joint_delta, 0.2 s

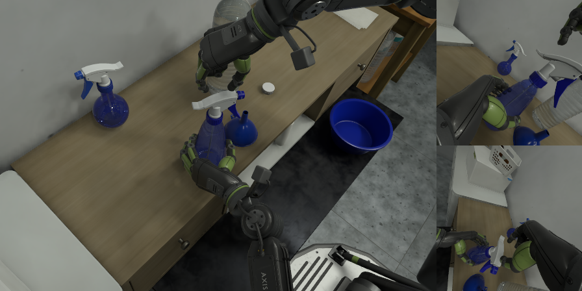R joints 101 6 -87 73 83 -63 18, 545 114 254, 7 -6 -100, 62 78 0, 20, tips 15 22 124, 15 71 126, 7 43 74, -10 40 65, -21 39 59. L joints 13 36 -38 112 -21 -36 139, 538 120 80, 61 -75 -26, -78 -63 0, 60, tips 15 -11 124, 21 -85 126, 5 -88 125, -12 -89 122, -27 -85 109. Torso joints 342. Camera 270 489 762, 31 -46 -83, -74 -67 9

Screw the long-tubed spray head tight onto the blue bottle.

R462511549481570512172500t500501500i500500500m500500500r500501501l501500500 L501500499499501499499485t498481497i499508500m500506500r500504500l500500500
